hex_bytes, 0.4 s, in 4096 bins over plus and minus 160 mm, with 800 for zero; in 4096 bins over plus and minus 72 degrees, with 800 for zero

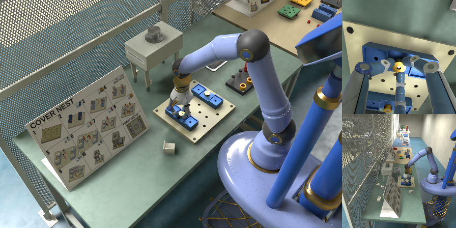R 48 1087 927, 2 100 -1, -47 2 88, 19, tips 0 -17 146, 16 6 146, -13 11 146. Base. Camera 1146, 0 76 65, 100 0 0

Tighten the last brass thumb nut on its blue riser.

7F080680381380DD55F7F8008008007F18227FF7F57E37FF800800800
